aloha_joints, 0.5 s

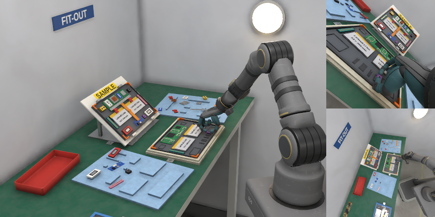R joints 84 37 -2 97 58 38 -95, 195 -468 26, 4 5 -100, 83 -56 0, 5, tips 15 26 91, 16 48 92, 6 38 53. Torso joints 494. Base. Camera 559 901 764, -13 -90 -41, -99 15 -3
[1.466, 0.643, -0.034, 1.698, 1.007, 0.668, -1.653, 0.06, 0.015, 0.026, 0.091, 0.016, 0.048, 0.092, 0.006, 0.038, 0.053, 0.494, 0.000, 0.000, 0.000]

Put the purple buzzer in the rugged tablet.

[1.470, 0.650, -0.033, 1.695, 1.011, 0.665, -1.660, 0.00, 0.015, 0.032, 0.088, 0.017, 0.042, 0.089, 0.006, 0.037, 0.054, 0.494, 0.000, 0.000, 0.000]
